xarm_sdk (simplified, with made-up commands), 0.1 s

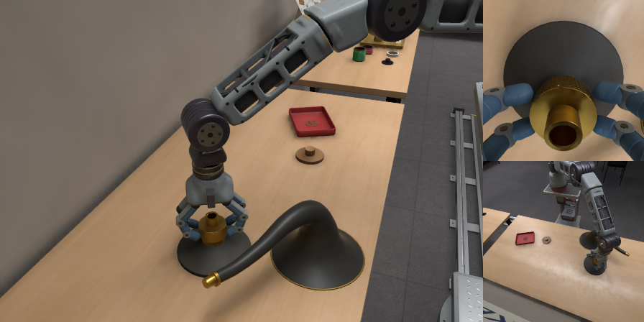R 797 471 55, 0 -1 -100, -88 -47 0, 53, tips 18 -34 134, 18 34 134, -18 34 134, -18 -34 134. Camera 478 1095 677, 31 -78 -54, -93 -36 -2
arm.set_servo_cartesian([797.5, 470.8, 55.2, -179.9, -0.4, -62.1])
arm.set_gripper_position(356)
arm.move_thumb(18.1, -34.5, 134.0)
arm.move_index(18.4, 34.4, 134.1)
arm.move_middle(-18.4, 34.5, 133.8)
arm.move_ring(-18.4, -34.3, 134.1)

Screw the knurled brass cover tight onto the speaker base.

arm.set_servo_cartesian([797.4, 470.6, 55.2, -179.9, -0.4, -61.3])
arm.set_gripper_position(352)
arm.move_thumb(18.0, -34.5, 133.9)
arm.move_index(18.4, 34.3, 134.2)
arm.move_middle(-18.4, 33.9, 133.8)
arm.move_ring(-18.4, -34.2, 134.2)
